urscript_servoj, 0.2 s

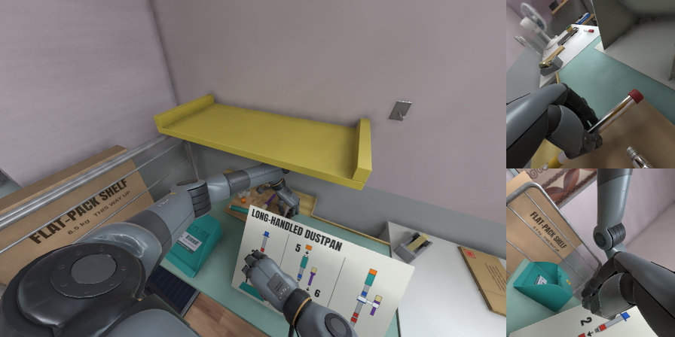R joints 22 42 -81 128 -35 -20 54, 301 147 1004, 33 59 -74, 12 75 65, 0, tips 16 40 123, 24 52 124, 6 50 124, -13 51 121. L joints 53 36 -52 58 100 -69 -75, 629 152 865, -1 0 -100, 3 100 0, 12, tips 17 -30 123, 25 -59 125, 6 -58 124, -13 -56 121. Torso joints 738. Head 29 38. Camera 126 42 1505, 69 38 -62, 48 -88 0
servoj([0.3880, 0.7411, -1.4080, 2.2286, -0.6118, -0.3463, 0.9448]) # right
rq_move(255) # right
set_thumb([0.016, 0.040, 0.123]) # right
set_index([0.024, 0.052, 0.124]) # right
set_middle([0.006, 0.050, 0.124]) # right
set_ring([-0.013, 0.051, 0.121]) # right
servoj([0.9228, 0.6253, -0.9119, 1.0131, 1.7449, -1.1975, -1.3063]) # left
rq_move(222) # left
set_thumb([0.017, -0.030, 0.123]) # left
set_index([0.025, -0.059, 0.125]) # left
set_middle([0.006, -0.058, 0.124]) # left
set_ring([-0.013, -0.056, 0.121]) # left
set_torso([0.738])
set_head([0.5044, 0.6636])

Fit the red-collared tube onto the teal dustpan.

servoj([0.3876, 0.7414, -1.4072, 2.2280, -0.6119, -0.3453, 0.9451]) # right
set_thumb([0.017, 0.043, 0.123]) # right
set_index([0.024, 0.049, 0.124]) # right
servoj([0.9278, 0.6531, -0.9016, 1.0605, 1.7456, -1.2132, -1.2720]) # left
rq_move(255) # left
set_thumb([0.019, -0.047, 0.118]) # left
set_index([0.024, -0.048, 0.121]) # left
set_middle([0.006, -0.055, 0.123]) # left
set_ring([-0.013, -0.052, 0.120]) # left
